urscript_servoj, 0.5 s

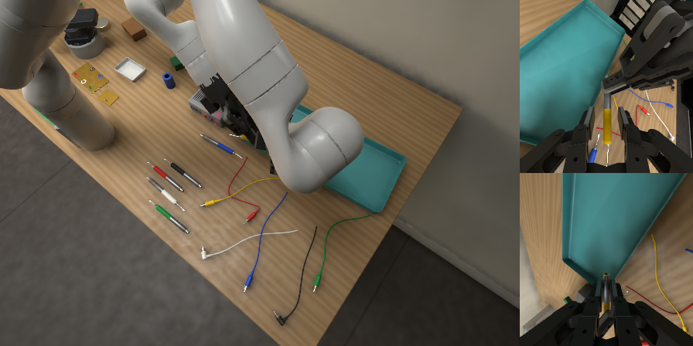R joints -20 50 23 82 -41 80 -138, 517 -463 97, -5 53 -85, -26 -83 -50, 11. L joints 81 68 40 57 -43 22 -34, 469 -424 97, 48 -52 -71, -27 -85 44, 34. Camera 456 -775 654, 3 40 -92, 99 -12 -2
servoj([-0.3416, 0.8796, 0.3983, 1.4248, -0.7073, 1.3953, -2.4115]) # right
rq_move(223) # right
servoj([1.4223, 1.1792, 0.6942, 1.0017, -0.7551, 0.3844, -0.6006]) # left
rq_move(154) # left

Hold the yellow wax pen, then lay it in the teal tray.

servoj([-0.3377, 0.8722, 0.3986, 1.4322, -0.7072, 1.3955, -2.4149]) # right
rq_move(255) # right
rq_move(255) # left
